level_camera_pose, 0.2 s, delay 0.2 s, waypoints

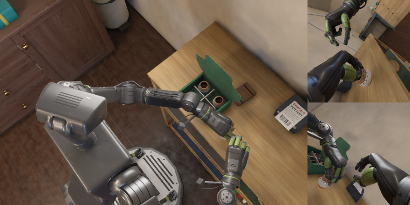R 141 1261 327, 33 63 70, 8 -76 65, 16, tips 15 31 124, 23 63 125, 6 63 125, -10 40 66, -21 39 60. L 123 1368 390, 52 85 -12, -56 44 70, 0, tips 15 -39 124, 23 -52 125, 6 -52 125, -10 -41 57, -22 -41 52. Base. Camera 1450, -13 92 37, 99 14 0
R535815332533563570508424565016t500500500i500500500m500500500r500500500l500500500 L531842347552585488444544570000t500500500i500500500m500500500r500500500l500500500 B500500500

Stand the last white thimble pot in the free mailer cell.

R535815332533563570508424565017 L531842347552585489444543571000t501486495i498507498m500505497r500499499l501501501
